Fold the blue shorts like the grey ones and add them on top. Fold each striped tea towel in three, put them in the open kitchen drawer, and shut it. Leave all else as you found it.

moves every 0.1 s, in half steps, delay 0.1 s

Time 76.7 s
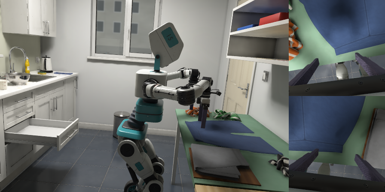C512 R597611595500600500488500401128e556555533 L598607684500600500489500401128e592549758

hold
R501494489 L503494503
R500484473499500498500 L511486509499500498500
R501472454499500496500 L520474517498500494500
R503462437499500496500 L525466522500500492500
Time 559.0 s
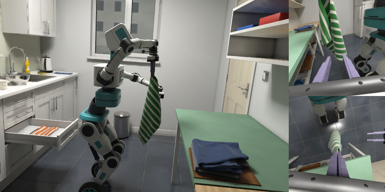C512 R521557718505600505545493589002e471498657 L534626784478534408403500523041e480578860

hold
hold
hold
hold
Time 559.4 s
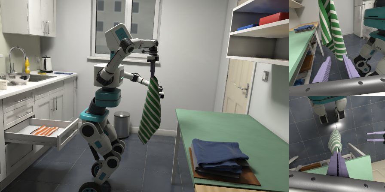C512 R521557718505600505545493589002e471498657 L534626784478534408403500523041e480578860

hold
hold
hold
hold
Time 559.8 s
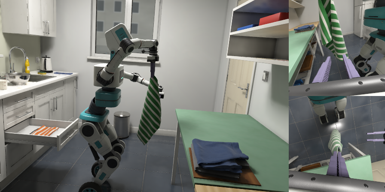C512 R521557718505600505545493589002e471498657 L534626784478534408403500523041e480578860

hold
hold
hold
hold
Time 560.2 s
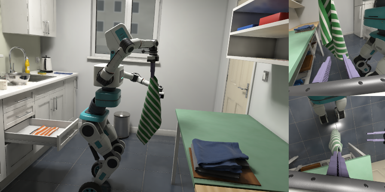C512 R521557718505600505545493589002e471498657 L534626784478534408403500523041e480578860

L499486488499498498500
L497468474498494499500e484502511
L498452463496492501500e475504514
L498444457496490501497e477500513
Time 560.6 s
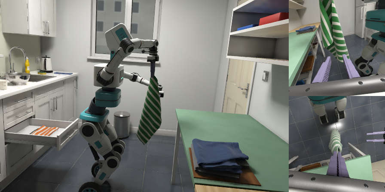C512 R521557718504600505545493589002e471498657 L534620779482533407402501520041e477578862

L498438451496488499500e481490514
L496438451496488499500e483486513
L496436451494488502500e490486509
L498436451494488502497e490482509
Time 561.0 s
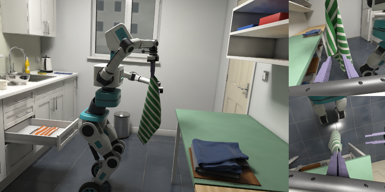C512 R521557718504600505545493589002e471498657 L533606768490530405401501511038e473575864

L498438451494488500500
L496438451494488500500
L496440451496490501500
L497442447496490501497
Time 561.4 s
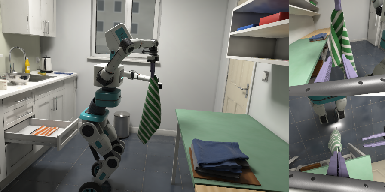C512 R521557718504600505545493589002e471498657 L533593757498527404400501502035e472572865

L498444444496490499500
L496446443496490499500
L496446443496490501500
L498446442496490501497e524482489
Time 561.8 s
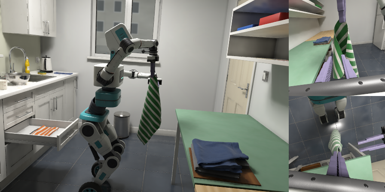C512 R521557718504600505545493589002e471498657 L532581745505524403400500494032e476570864

L498446442496492499500e529474485
L497448445496492499500
L497458455496492501500
L499468467496494501500
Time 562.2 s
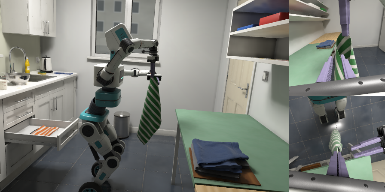C512 R521557718504600505545493589002e471498657 L532570733511522403401500488029e482565860

L499482482
hold
hold
hold
hold
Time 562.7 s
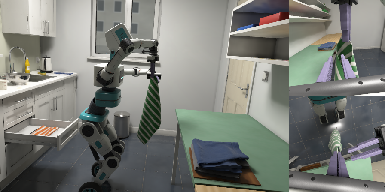C512 R521557718505600505545493589002e471498657 L531568731513520403401500487029e484564859

hold
L502502493
L503504482
L502504472
L503504468
L505506465
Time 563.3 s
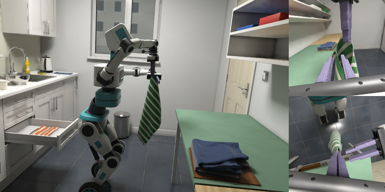C512 R521557718505600505545493589002e471498657 L532568726512520403401500487029e488564856

L505508465
L505506465
L503508468500498500492
L504510476
